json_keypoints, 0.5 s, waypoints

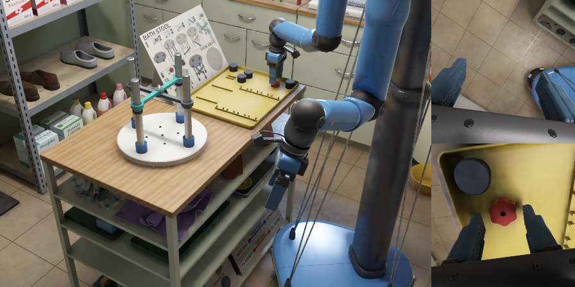R 191 -520 45, 0 -1 -100, 55 84 -1, 52. L 379 450 231, 30 4 -95, -24 -96 -12, 94. Base. Camera 595 1431 1047, -6 -83 -56, -100 8 -1
{"right": {"points": [191.6, -519.3, 165.2, 171.6, -550.2, 45.4, 211.0, -489.8, 45.0]}, "left": {"points": [342.7, 444.8, 344.9, 365.0, 394.9, 223.8, 392.9, 504.6, 237.4]}, "base": [0.0, 0.0, 0.000]}

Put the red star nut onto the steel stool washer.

{"right": {"points": [191.2, -520.0, 140.3, 171.5, -550.8, 20.5, 211.2, -490.6, 20.2]}, "left": {"points": [342.9, 444.8, 344.8, 365.2, 394.9, 223.8, 393.1, 504.6, 237.4]}, "base": [0.2, 0.0, 0.000]}
